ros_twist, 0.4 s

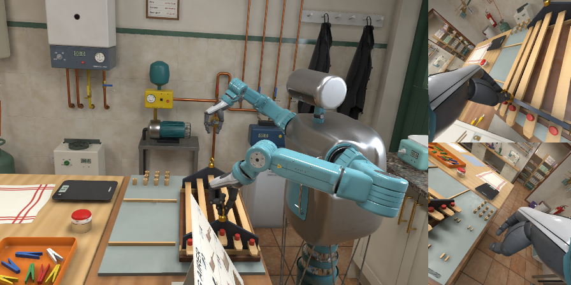R 426 -326 1078, 1 18 -98, 100 -9 0, 11, tips 15 28 125, 16 66 125, 7 43 75. L 502 305 1028, 0 0 -100, -79 61 0, 0, tips 23 -41 125, 17 -53 126, 7 -44 66. Base. Camera 699 1169 1516, -18 -93 -31, -98 17 6

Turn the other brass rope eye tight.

right_twist: {linear: {x: 0.000, y: 0.000, z: 0.000}, angular: {x: 0.00, y: 0.00, z: 0.00}}
right_gripper: {position: 0.011}
right_thumb: {thumb_x: 0.000, thumb_y: 0.000, thumb_z: 0.000}
right_index: {index_x: 0.000, index_y: 0.000, index_z: 0.000}
right_middle: {middle_x: 0.000, middle_y: 0.000, middle_z: 0.000}
left_twist: {linear: {x: -0.001, y: -0.017, z: 0.085}, angular: {x: -0.01, y: 0.01, z: 0.06}}
left_gripper: {position: 0.008}
left_thumb: {thumb_x: -0.012, thumb_y: 0.036, thumb_z: -0.001}
left_index: {index_x: -0.003, index_y: -0.030, index_z: 0.000}
left_middle: {middle_x: 0.000, middle_y: 0.002, middle_z: 0.012}
cmd_vel: {linear: {x: 0.000, y: 0.000}, angular: {z: 0.000}}
